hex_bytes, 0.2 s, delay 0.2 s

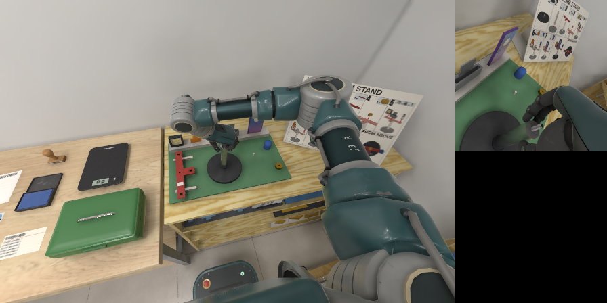R -15 484 379, 0 100 1, 95 0 32, 24, tips 15 27 124, 24 66 125, 6 65 126, -10 43 56, -22 42 51. Base. Head -13 53. Camera 638, 0 80 60, 100 0 0

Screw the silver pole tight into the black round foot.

800800800800800800A4F8008008008008008008008008008017F883280A7F481E800800800800800
